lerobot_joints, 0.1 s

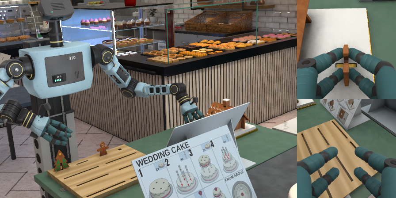R joints 9 52 -3 110 93 -62 48, 512 -221 198, 45 72 -53, 84 -54 0, 24, tips 19 -20 131, 19 20 131, -19 20 131, -19 -20 131. L joints -10 36 23 96 48 -60 72, 491 503 41, 64 0 -77, -1 -100 -2, 1, tips 18 8 131, 19 -10 131, -19 -9 131, -19 9 130. Torso joints 714. Base. Camera 1825 -825 736, -76 59 -28, 62 78 -5
{"right_j1.pos": 8.7, "right_j2.pos": 52.0, "right_j3.pos": -3.4, "right_j4.pos": 110.1, "right_j5.pos": 92.8, "right_j6.pos": -62.2, "right_j7.pos": 47.8, "right_grip.pos": 22, "right_thumb_x.pos": 18.6, "right_thumb_y.pos": -20.3, "right_thumb_z.pos": 131.0, "right_index_x.pos": 18.6, "right_index_y.pos": 19.9, "right_index_z.pos": 131.0, "right_middle_x.pos": -18.6, "right_middle_y.pos": 19.6, "right_middle_z.pos": 130.8, "right_ring_x.pos": -18.6, "right_ring_y.pos": -19.6, "right_ring_z.pos": 130.6, "left_j1.pos": -10.0, "left_j2.pos": 36.2, "left_j3.pos": 23.3, "left_j4.pos": 96.2, "left_j5.pos": 48.4, "left_j6.pos": -60.2, "left_j7.pos": 71.9, "left_grip.pos": 1, "left_thumb_x.pos": 18.3, "left_thumb_y.pos": 7.8, "left_thumb_z.pos": 130.6, "left_index_x.pos": 18.6, "left_index_y.pos": -9.5, "left_index_z.pos": 130.6, "left_middle_x.pos": -18.6, "left_middle_y.pos": -8.6, "left_middle_z.pos": 130.6, "left_ring_x.pos": -18.6, "left_ring_y.pos": 8.8, "left_ring_z.pos": 130.4, "t1.pos": 713.8, "forward.pos": 0.0, "left.pos": 0.0, "turn_left.pos": 0.0}

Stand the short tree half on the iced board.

{"right_j1.pos": 8.7, "right_j2.pos": 52.0, "right_j3.pos": -3.4, "right_j4.pos": 110.1, "right_j5.pos": 92.7, "right_j6.pos": -62.2, "right_j7.pos": 47.8, "right_grip.pos": 22, "right_thumb_x.pos": 18.7, "right_thumb_y.pos": -19.5, "right_thumb_z.pos": 130.6, "right_index_x.pos": 18.6, "right_index_y.pos": 20.4, "right_index_z.pos": 130.9, "right_middle_x.pos": -18.6, "right_middle_y.pos": 20.3, "right_middle_z.pos": 130.6, "right_ring_x.pos": -18.6, "right_ring_y.pos": -19.7, "right_ring_z.pos": 130.3, "left_j1.pos": -10.0, "left_j2.pos": 35.9, "left_j3.pos": 23.1, "left_j4.pos": 95.5, "left_j5.pos": 48.4, "left_j6.pos": -59.6, "left_j7.pos": 71.4, "left_grip.pos": 0, "left_thumb_x.pos": 18.3, "left_thumb_y.pos": -3.4, "left_thumb_z.pos": 125.5, "left_index_x.pos": 18.6, "left_index_y.pos": 8.6, "left_index_z.pos": 121.6, "left_middle_x.pos": -18.6, "left_middle_y.pos": 8.8, "left_middle_z.pos": 121.6, "left_ring_x.pos": -18.6, "left_ring_y.pos": -7.9, "left_ring_z.pos": 122.3, "t1.pos": 713.8, "forward.pos": 0.0, "left.pos": -0.1, "turn_left.pos": 0.0}
